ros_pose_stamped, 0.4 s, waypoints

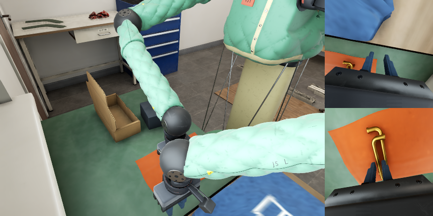R 691 184 784, 0 0 -100, -100 5 0, 17. L 792 324 825, 0 0 -100, 100 -4 0, 30. Base. Camera 973 515 1374, -45 -65 -61, -83 56 1
right_pose: {position: {x: 0.6910, y: 0.1844, z: 0.7839}, orientation: {x: 0.691, y: -0.723, z: -0.002, w: 0.001}}
right_gripper: {position: 0.0172}
left_pose: {position: {x: 0.7923, y: 0.3235, z: 0.8252}, orientation: {x: -0.722, y: -0.692, z: -0.001, w: 0.001}}
left_gripper: {position: 0.0298}
base: {forward: 0.0000, left: 0.0000, turn_left: 0.000}

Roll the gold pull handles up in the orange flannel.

right_pose: {position: {x: 0.6913, y: 0.1805, z: 0.7799}, orientation: {x: 0.695, y: -0.719, z: 0.001, w: 0.000}}
right_gripper: {position: 0.0297}
left_pose: {position: {x: 0.7935, y: 0.2539, z: 0.7838}, orientation: {x: -0.722, y: -0.692, z: -0.001, w: 0.000}}
base: {forward: 0.0000, left: 0.0002, turn_left: 0.001}
